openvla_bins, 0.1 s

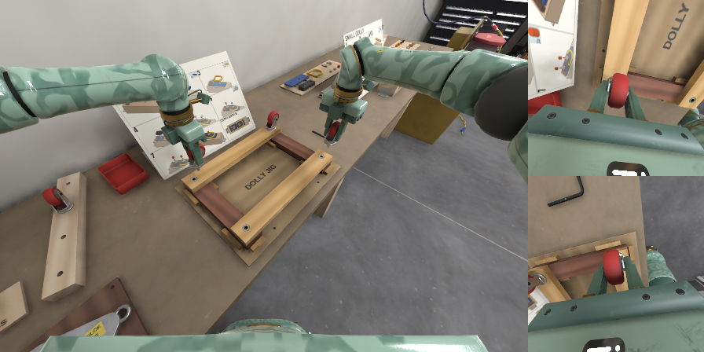R 216 -131 598, 1 64 77, 72 53 -44, 28. L -193 -54 532, 0 64 77, 73 53 -44, 29. Base. Head 0 50. Camera 501, 0 -64 -77

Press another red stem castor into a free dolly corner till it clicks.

128 128 128 128 128 128 1 128 128 128 128 128 128 0 128 128 128 128 128
